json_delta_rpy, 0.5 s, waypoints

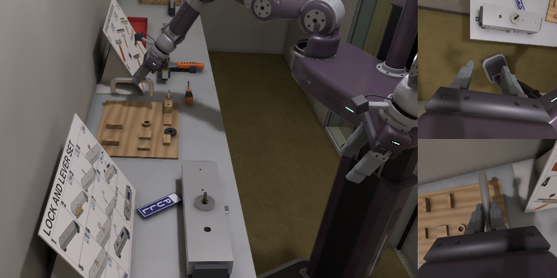R 412 -679 131, 52 -27 -81, -45 -89 1, 18. L 348 252 381, 22 -29 -93, -53 -84 14, 60. Base. Camera 969 685 879, -46 -69 -56, -86 50 8

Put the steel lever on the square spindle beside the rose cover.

{"right": {"position": {"x": -12.9, "y": 62.1, "z": 61.3}, "rotation": {"roll": 1.7, "pitch": 3.3, "yaw": -1.4}, "grip": 0.00}, "left": {"position": {"x": -0.4, "y": 0.7, "z": 0.1}}}
